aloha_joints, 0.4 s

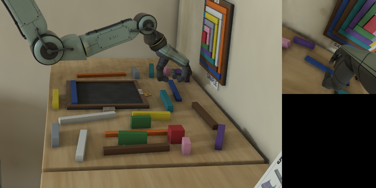R joints -58 20 88 -3 -71 17, 410 550 25, -9 8 -99, 73 68 -1, 17, tips 22 31 129, 23 82 131, 8 52 89, -14 49 80. Torso joints 642. Base. Camera 1295 -821 542, -57 75 -33, 79 61 5
[-1.005, 0.353, 1.537, -0.053, -1.245, 0.293, 0.15, 0.022, 0.031, 0.129, 0.023, 0.082, 0.131, 0.008, 0.052, 0.089, -0.014, 0.049, 0.080, 0.642, 0.000, 0.000, 0.000]

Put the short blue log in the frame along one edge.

[-1.003, 0.370, 1.492, -0.054, -1.211, 0.304, 0.15, 0.023, 0.031, 0.129, 0.023, 0.082, 0.131, 0.008, 0.052, 0.089, -0.014, 0.049, 0.079, 0.642, 0.000, 0.000, 0.000]
